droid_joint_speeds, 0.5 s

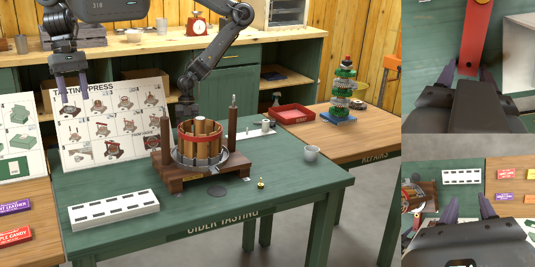R joints 115 56 -123 116 -63 -10 -33, 506 -299 1125, 34 0 -94, 0 -100 0, 47. L joints 54 50 -123 113 -10 -46 94, 280 195 802, 29 -14 -95, -44 -90 0, 58. Torso joints 718. Base. Camera 1603 -569 1518, -77 48 -42, 53 85 1

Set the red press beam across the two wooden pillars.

[0.00, 0.00, 0.00, 0.00, 0.00, 0.00, 0.00, 0.50, -0.05, 0.05, 0.00, 0.02, 0.12, -0.01, -0.12, 0.38, -0.001, 0.000, 0.000, 0.000]
